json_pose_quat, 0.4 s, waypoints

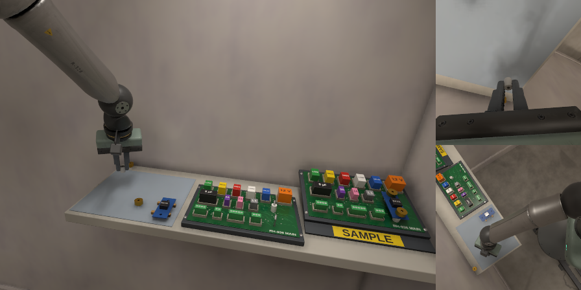R 542 191 56, 11 32 -94, -94 33 0, 12. Base. Camera 323 -486 401, 61 70 -37, 77 -63 6
{"arm": {"position": [0.542, 0.191, 0.056], "rotation": [0.140, -0.569, 0.803, 0.102], "gripper": 0.012}, "base": [0.000, 0.000, 0.000]}

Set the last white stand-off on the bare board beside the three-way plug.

{"arm": {"position": [0.582, 0.113, 0.075], "rotation": [0.140, -0.526, 0.834, 0.092], "gripper": 0.000}}
